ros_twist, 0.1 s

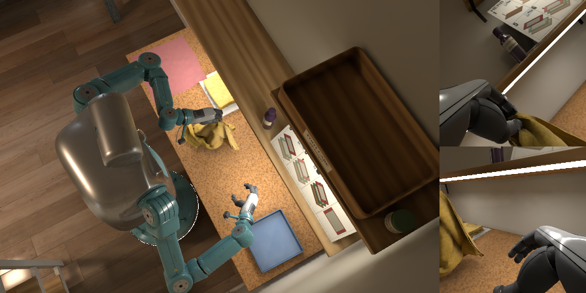R 340 -313 181, 4 70 -71, 100 3 9, 52, tips 15 13 124, 21 80 126, 4 80 125. L 418 -40 312, 44 -14 -88, -84 27 -47, 0, tips 15 -45 122, 20 -57 125, 4 -54 124. Base. Camera 108 -497 1698, 17 25 -95, 81 -59 -1

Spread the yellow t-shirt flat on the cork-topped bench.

right_twist: {linear: {x: 0.000, y: 0.000, z: 0.000}, angular: {x: 0.00, y: 0.00, z: 0.00}}
right_gripper: {position: 0.052}
right_thumb: {thumb_x: 0.000, thumb_y: 0.000, thumb_z: 0.000}
right_index: {index_x: 0.000, index_y: 0.000, index_z: 0.000}
right_middle: {middle_x: 0.000, middle_y: 0.000, middle_z: 0.000}
left_twist: {linear: {x: 0.000, y: 0.000, z: 0.000}, angular: {x: 0.00, y: 0.00, z: 0.00}}
left_gripper: {position: 0.000}
left_thumb: {thumb_x: 0.000, thumb_y: 0.000, thumb_z: 0.000}
left_index: {index_x: 0.000, index_y: 0.000, index_z: 0.000}
left_middle: {middle_x: 0.000, middle_y: 0.000, middle_z: 0.000}
cmd_vel: {linear: {x: 0.000, y: 0.000}, angular: {z: 0.00}}
